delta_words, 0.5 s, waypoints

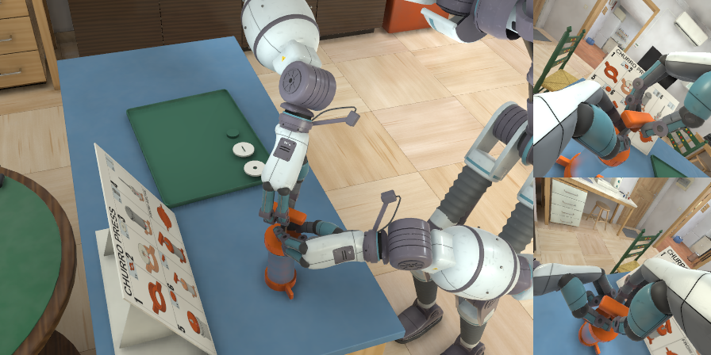R 57 846 840, 1 100 1, -49 1 -87, 22, tips 22 36 153, 33 77 155, 9 78 154. L 62 900 836, -67 30 68, 72 0 70, 0, tips 21 -43 153, 24 -70 155, 9 -55 79. Base. Camera 1065, 2 67 74, 100 -3 0

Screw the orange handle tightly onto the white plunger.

R down 1 cw 39 close 15t501510497i499494498m500495498 L right 0 open 1t501490497i501509497m500500500 B500500500
